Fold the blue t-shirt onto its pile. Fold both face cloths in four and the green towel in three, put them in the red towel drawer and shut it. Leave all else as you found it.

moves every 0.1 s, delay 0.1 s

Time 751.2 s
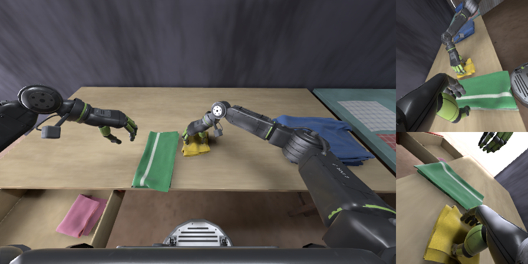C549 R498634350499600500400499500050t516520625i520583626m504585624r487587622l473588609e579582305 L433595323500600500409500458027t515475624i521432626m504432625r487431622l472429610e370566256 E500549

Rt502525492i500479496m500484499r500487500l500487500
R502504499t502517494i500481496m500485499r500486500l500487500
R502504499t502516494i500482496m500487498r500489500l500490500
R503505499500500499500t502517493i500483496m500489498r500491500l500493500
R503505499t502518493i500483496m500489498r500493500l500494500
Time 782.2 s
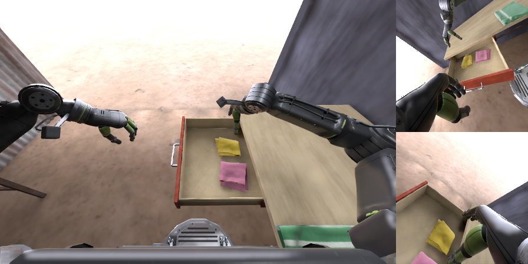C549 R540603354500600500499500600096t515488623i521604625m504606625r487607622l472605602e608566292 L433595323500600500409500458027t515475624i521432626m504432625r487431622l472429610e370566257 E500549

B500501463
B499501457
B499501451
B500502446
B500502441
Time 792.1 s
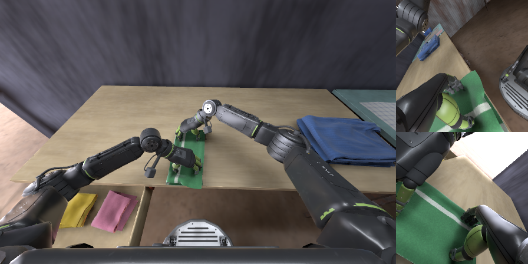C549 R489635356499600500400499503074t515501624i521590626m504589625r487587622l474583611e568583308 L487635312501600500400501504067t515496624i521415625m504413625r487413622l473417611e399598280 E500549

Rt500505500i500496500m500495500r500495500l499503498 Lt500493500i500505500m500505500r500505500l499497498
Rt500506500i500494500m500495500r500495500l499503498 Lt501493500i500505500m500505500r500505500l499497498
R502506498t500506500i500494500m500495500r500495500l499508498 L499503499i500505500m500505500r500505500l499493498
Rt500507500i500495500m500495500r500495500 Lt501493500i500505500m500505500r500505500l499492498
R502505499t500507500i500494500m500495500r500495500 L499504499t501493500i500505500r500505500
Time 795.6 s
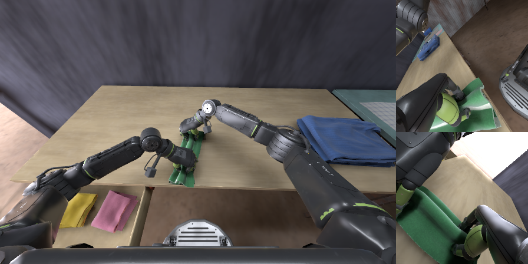C549 R489635356499600500400499503017t516516624i521547625m504549624r488547621l472590609e567583308 L487635312500600501400500504010t514479624i520454624m508453624r487452622l472412610e399598281 E500549

Rt502536489m501490496l500498501 L499504498l500499500
Rt503535489m501490496l500497501
Rl500498501 Lt504464488
R503506499t503535488 L500504498
R503506499t503537488l500501500
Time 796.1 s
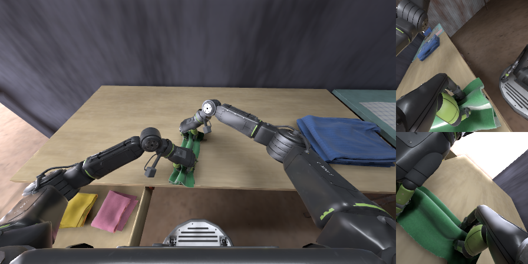C549 R489635356499600500400499503010t516521624i521547624m503546624r488547621l472588610e567583308 L487635312500600501400500504010t515478624i521453624m508453625r487452622l472412610e399598281 E500549

Rl501501500
hold
Rt503537487
hold
R502505499
hold
R502506499
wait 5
R502505499
hold
hold
R502506499
hold
L500503498
hold
L500504498
R503505499 Lt504464488
hold
hold
hold
R502506499
hold
hold
R503503499 L500501498
R503499499 L500498498
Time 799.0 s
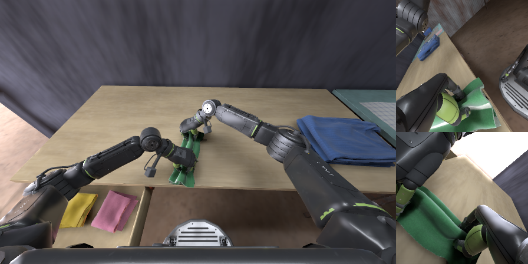C549 R489635356499600500400499503010t516521624i521547625m503546624r488547621l472587610e568583308 L487634312500600501400500504010t515478624i521453625m508453625r487452622l472412610e399598281 E500549

R503494500 L500493498
R503489500500501500500 L500488498
R503484500 L501483499
R503480501 L502480500
R504479503500500499500 L504480501499499500500
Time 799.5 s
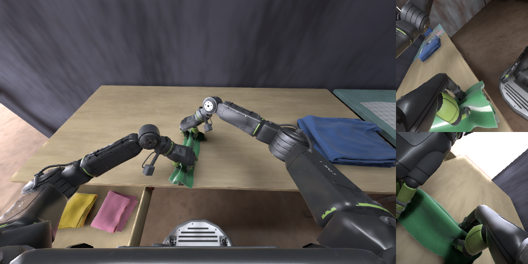C549 R490630355500600500400500504010t516522624i521548625m503546625r488547621l472587610e569580308 L487629311500600500400500504010t515478624i521453625m508453626r487451623l472412610e399595282 E500549

R505480505 L505481503
R506481507500499500500 L507482506500499501500
R507481508 L508483506
R507484507 L508485505500499500500
R506486506 L506487505
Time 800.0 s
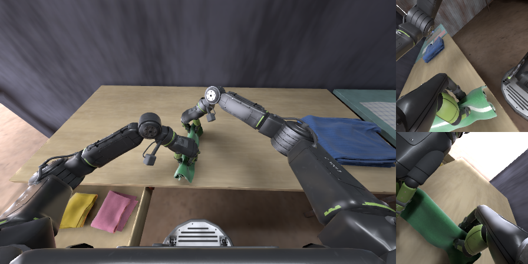C549 R492621359500600500400500503010t516522624i521548625m503546625r488547621l472587610e569576309 L490619314500600500400500503010t515478624i521453625m508453626r487451623l472412610e402592288 E500549

R505488505 L505490503
R504491503500499500500 L504492502500499500500
R502495502
R501497501
L500499499
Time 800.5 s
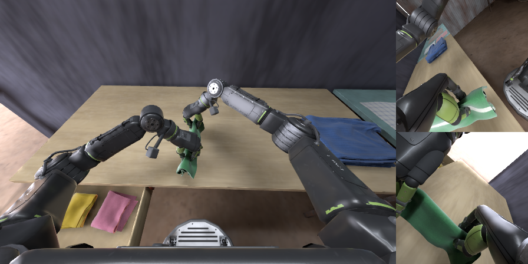C549 R494617360500600499400500502010t516522624i521548625m503546625r488547621l472587610e569574310 L492616316500600499400500502010t515478624i521453625m508453626r487451623l472412610e404591290 E500549

hold
hold
hold
hold
hold
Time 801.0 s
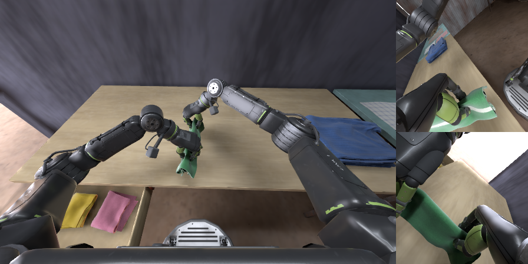C549 R494617361500600499400500502010t516522624i521548625m503546625r488547621l472587610e569574310 L492616316500600499400500502010t515478624i521453625m508453626r487451623l472412610e404591290 E500549

R503497501 L503498500
R505496503 L506497502
R508494505 L509496505
R510493507501499500500 L510496507500499500500
R510493507 L512495507
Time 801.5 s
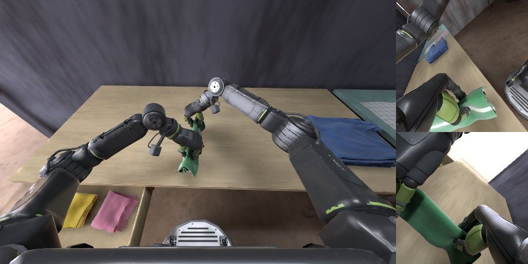C549 R497615363500600500400500501010t516522624i521548625m503546625r488547621l472587610e569573310 L495614319500600499400500501010t515477624i521453625m508453626r487451623l472412610e407591293 E500549

R509494506 L511495507501499501500
R507495505500499500500 L509495505501499501500
R505496503 L506496503500499500500
R503497501 L504498501
hold
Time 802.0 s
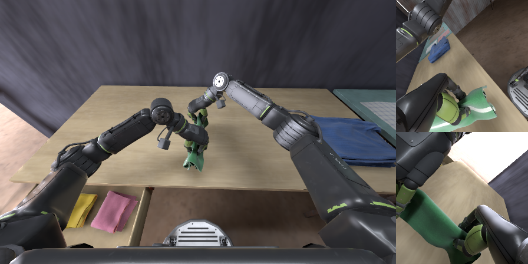C549 R500614365500600500400500500010t516522624i521548625m503546625r488547621l472587610e569572310 L499613322500600500400500500010t515477624i521453625m508453626r487451623l472412610e412590296 E500549

hold
hold
hold
B500500502
B500500507
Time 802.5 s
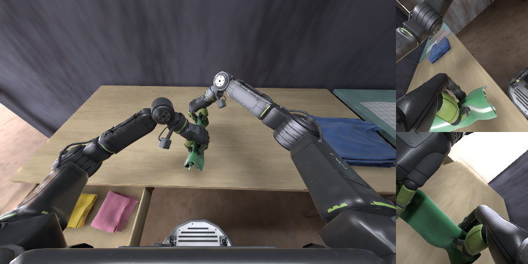C549 R500613366500600500400500500010t516522624i521548625m503546625r488547621l472587610e569572310 L499613322500600500400500500010t515477624i521453625m508453626r487451623l472412610e412590296 E500549

B500500514
B500499521
B500499528
B500499535
B500499541
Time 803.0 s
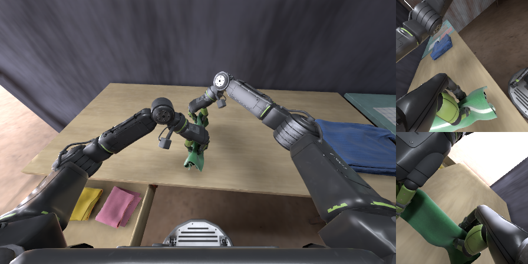C549 R500613366500600500400500500010t517522624i521548625m503546625r488547621l472587610e568572311 L499613322500600500400500500010t514477624i521453625m508452626r487451623l472412610e411590294 E500549

B501498546
B501498551
B500498557
B500498562
B501498566
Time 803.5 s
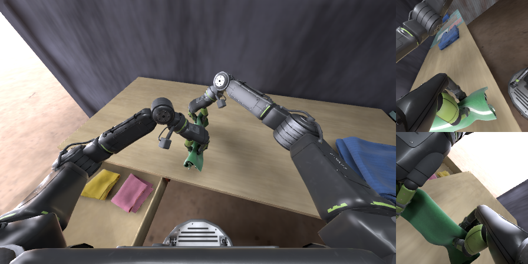C549 R500613366500600500400500500009t518523624i521548625m503546625r488547621l472587610e569572310 L499613322500600500400500500009t513477624i521453625m508452626r487451623l472412610e412590296 E500549

B501498570
B500498574
B500498577
Lt507465488 B501498579
B501497581
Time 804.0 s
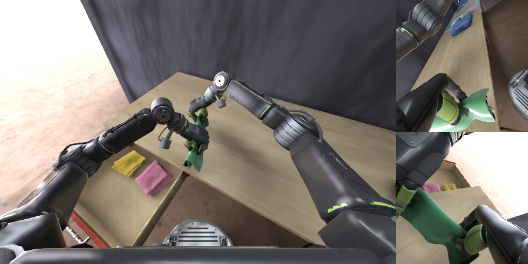C549 R500613366500600500400500500009t520523624i521548625m503546625r488547621l472587610e569572310 L499613322500600500400500500009t511477624i521453624m508452626r487451623l472412610e412590296 E500549

B500497583
B500498583
R500498498 B501498584
B501497584
Lr502507497 B501497583
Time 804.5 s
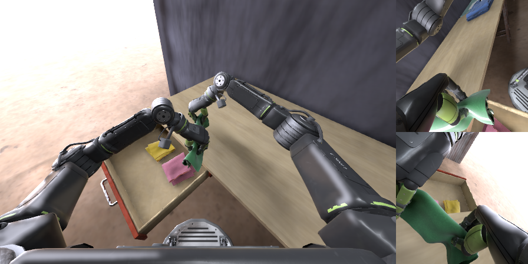C549 R500613366500600500400500500008t523524624i521548625m503545624r488547621l472587610e569572310 L499613322500600500400500500009t509477623i521454624m508451627r487451623l472412610e412590296 E500549

B501498580
B500498579
B500497577
Lt510465488 B501497573
B501498570
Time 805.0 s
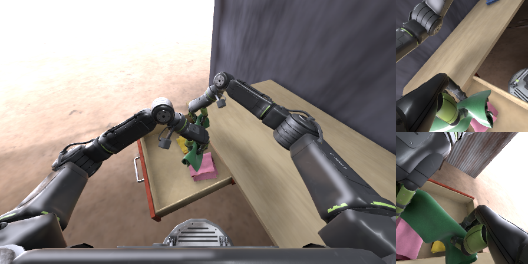C549 R500613366500600500400500500007t525525624i521548625m503544624r488547621l472587610e570572310 L499613322500600500400500500009t507477623i521455624m508451627r488452622l472412610e412590296 E500549

B500498567
B500498562
B501498556
B501499551
B500499546
